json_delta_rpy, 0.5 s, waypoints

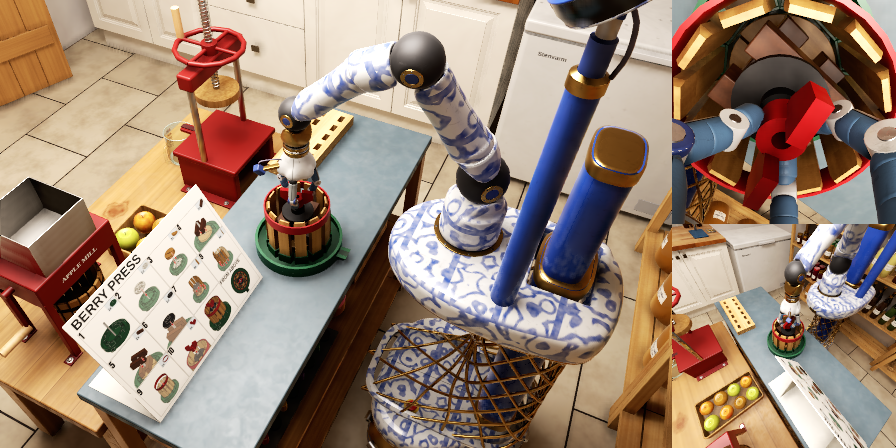R 469 82 173, 2 1 -100, 27 -96 -1, 26, tips 0 -23 147, 18 9 146, -17 10 146. Base. Camera -30 946 1164, 28 -61 -74, -90 -43 1

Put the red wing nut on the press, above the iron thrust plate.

{"arm": {"position": {"x": 0.1, "y": 0.0, "z": -0.3}, "rotation": {"roll": 0.0, "pitch": 0.2, "yaw": -0.1}, "grip": 0.23, "thumb": {"thumb_x": 0.0, "thumb_y": -3.2, "thumb_z": 0.3}, "index": {"index_x": 2.6, "index_y": 1.6, "index_z": 0.2}, "middle": {"middle_x": -2.7, "middle_y": 1.5, "middle_z": 0.1}}, "base": {"forward": -0.1, "left": 0.2, "turn_left": 0.0}}
